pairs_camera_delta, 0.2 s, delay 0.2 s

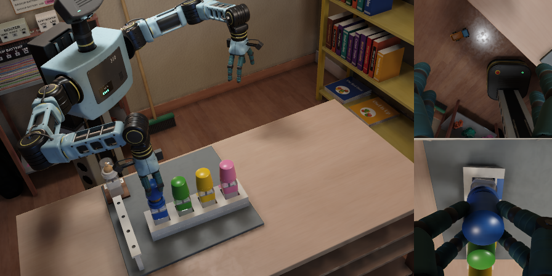R -165 144 1263, 11 76 64, -39 -56 73, 27, tips 19 -21 130, 19 22 131, -19 21 131, -19 -21 131. L 132 -263 1613, 11 76 64, -45 62 -64, 112, tips 19 66 131, 19 -66 131, -19 -66 131, -19 66 131. Base. Camera 1107, -11 -76 -64

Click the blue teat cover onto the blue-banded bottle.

R: position x=+3 y=+25 z=+22 grip=-15 thumb thumb_x=-1 thumb_y=+21 thumb_z=-8 index index_x=+0 index_y=-33 index_z=-16 middle middle_x=+0 middle_y=-34 middle_z=-17 ring ring_x=+0 ring_y=+33 ring_z=-17 | L: position x=+0 y=+0 z=+0 rotation rx=+0.0 ry=+0.0 rz=+0.1 | base forward=+0 left=+0 turn_left=+0.0
